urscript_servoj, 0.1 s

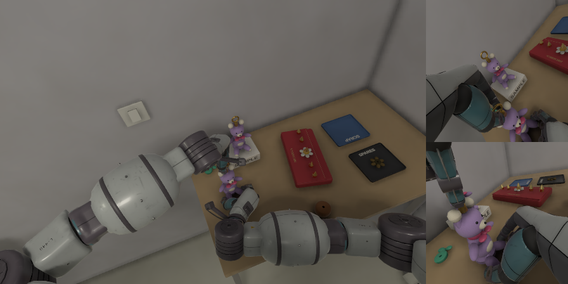R joints 71 -8 -91 94 -7 -108 152, 565 352 18, 55 45 -71, 64 -77 1, 39, tips 24 18 153, 22 99 154, 9 55 79. L joints 82 82 -65 129 55 -65 54, 595 377 162, -2 1 -100, -100 -3 1, 0, tips 21 -43 154, 24 -72 155, 9 -54 92. Torso joints 485. Base. Camera 128 224 872, 61 22 -76, 15 -98 -16
servoj([1.2340, -0.1443, -1.5942, 1.6334, -0.1281, -1.8833, 2.6602]) # right
rq_move(172) # right
set_thumb([0.024, 0.018, 0.153]) # right
set_index([0.022, 0.099, 0.154]) # right
set_middle([0.009, 0.055, 0.079]) # right
servoj([1.4260, 1.4373, -1.1394, 2.2435, 0.9517, -1.1357, 0.9406]) # left
rq_move(255) # left
set_thumb([0.021, -0.043, 0.154]) # left
set_index([0.024, -0.072, 0.155]) # left
set_middle([0.009, -0.054, 0.092]) # left
set_torso([0.485])
set_base([0.000, 0.000, 0.0000])

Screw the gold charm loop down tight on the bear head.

servoj([1.2332, -0.1443, -1.5934, 1.6325, -0.1269, -1.8815, 2.6610]) # right
rq_move(204) # right
set_thumb([0.024, 0.040, 0.149]) # right
set_index([0.024, 0.077, 0.152]) # right
servoj([1.4155, 1.4735, -1.1301, 2.1747, 1.1802, -0.9390, 0.5149]) # left
set_thumb([0.021, -0.042, 0.154]) # left
set_index([0.025, -0.067, 0.155]) # left
set_base([0.000, 0.000, -0.0001])
